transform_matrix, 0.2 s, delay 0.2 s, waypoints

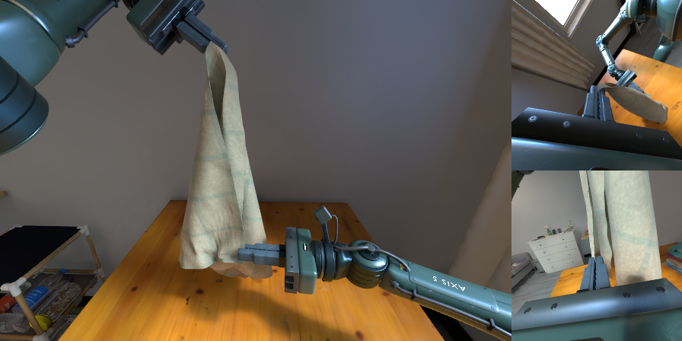R 429 19 958, 13 99 0, 99 -13 0, 2. L 496 59 1295, -23 -79 -57, -36 62 -70, 2. Base. Head 0 22. Camera 122 0 1245, 93 0 -38, 0 -100 0
right matrix: 0.001 0.992 0.127 0.429 -0.002 -0.127 0.992 0.019 1.000 -0.001 0.002 0.958; gripper: 0.002
left matrix: -0.905 -0.358 -0.229 0.496 -0.045 0.616 -0.787 0.059 0.422 -0.702 -0.574 1.295; gripper: 0.002
base: 0.000 0.000 0.000
head: -0.002 0.384

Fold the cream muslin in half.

right matrix: 0.001 0.992 0.127 0.428 -0.002 -0.127 0.992 0.004 1.000 -0.001 0.002 0.964; gripper: 0.003
left matrix: -0.898 -0.409 -0.162 0.493 -0.122 0.585 -0.802 0.065 0.423 -0.700 -0.575 1.292; gripper: 0.003
head: -0.002 0.390
